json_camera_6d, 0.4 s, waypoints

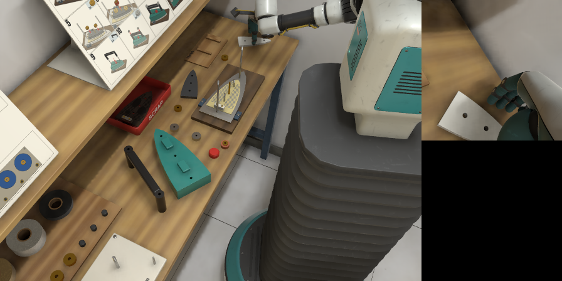R 163 -406 1585, -1 62 79, -6 -79 61, 54, tips 15 14 125, 21 82 125, 4 84 125, -12 86 122, -28 88 110. Base. Camera 1035, 1 -61 -79
{"arm": {"position": [0.163, -0.406, 1.585], "rotation": [-0.998, 0.041, -0.040, -0.057, -0.787, 0.614], "gripper": 0.054, "thumb": [0.015, 0.014, 0.125], "index": [0.021, 0.082, 0.125], "middle": [0.004, 0.084, 0.125], "ring": [-0.012, 0.086, 0.122], "little": [-0.028, 0.088, 0.110]}, "base": [0.000, 0.000, 0.000]}

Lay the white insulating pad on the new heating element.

{"arm": {"position": [0.163, -0.400, 1.593], "rotation": [-0.998, 0.041, -0.040, -0.057, -0.789, 0.612], "gripper": 0.062, "thumb": [0.015, 0.008, 0.125], "index": [0.021, 0.085, 0.125], "middle": [0.004, 0.085, 0.125], "ring": [-0.012, 0.086, 0.122], "little": [-0.028, 0.087, 0.110]}, "base": [0.000, 0.000, 0.000]}
